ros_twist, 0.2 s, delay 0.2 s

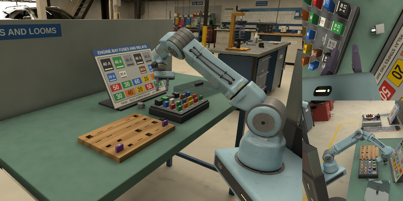R 338 -460 95, 17 57 -80, 96 -29 -1, 35. Base. Camera 576 676 429, -16 -93 -33, -99 17 0

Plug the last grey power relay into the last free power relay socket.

twist: {linear: {x: 0.079, y: 0.004, z: -0.021}, angular: {x: -0.30, y: 0.29, z: -1.55}}
gripper: {position: 0.035}
cmd_vel: {linear: {x: 0.000, y: 0.000}, angular: {z: 0.00}}
